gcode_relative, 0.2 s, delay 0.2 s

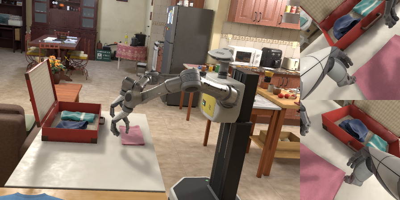R 716 -42 79, -29 11 -95, 96 4 -29, 34, tips 14 26 134, 25 76 136, 7 76 136, -11 77 131. L 724 195 75, -30 1 -95, -93 22 29, 36, tips 14 -25 134, 25 -77 136, 7 -77 135, -11 -78 131. Base. Camera 942 1751 762, -22 -93 -29, -97 19 11

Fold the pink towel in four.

T1 G91 G1 X-1.6 Y-5.3 Z9.4 A-0.9 B-2.0 C1.4 S43.7
T1 M100 (thumb) -0.2 -1.1 0.0
T1 M100 (index) 0.0 1.2 0.0
T1 M100 (middle) 0.0 1.2 0.0
T1 M100 (ring) 0.0 1.2 0.0
T2 G91 G1 X1.2 Y3.2 Z10.1 A-0.4 B-2.0 C-0.8 S44.1
